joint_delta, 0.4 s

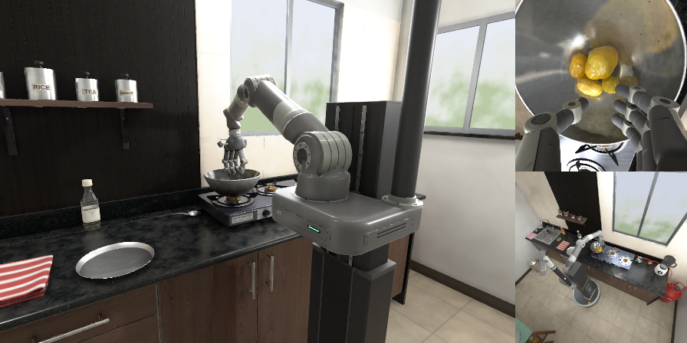R joints 94 57 -14 52 -18 93 -48, -77 -688 1060, -1 11 -99, 9 -99 -11, 44, tips 0 -35 176, 30 32 178, 0 32 178, -30 32 178. Torso joints 855. Base. Camera 585 495 1346, -54 -81 -21, -83 55 1

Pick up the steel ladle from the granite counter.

R473369513671517407576491t500505500i500496500m500495500r500497500 B500500500
